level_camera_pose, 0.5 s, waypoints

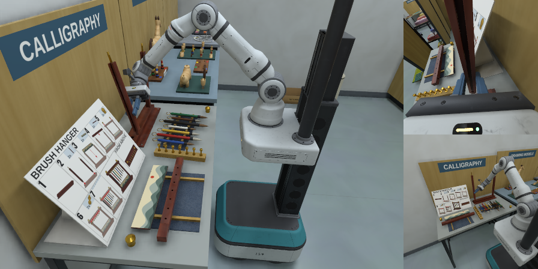R -282 519 923, -8 51 -86, -96 20 21, 21. Base. Camera 687, 1 56 83, 100 -2 0
R430630481492551414404520521021 B500500500

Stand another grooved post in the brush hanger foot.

R425634487493550414400500508000
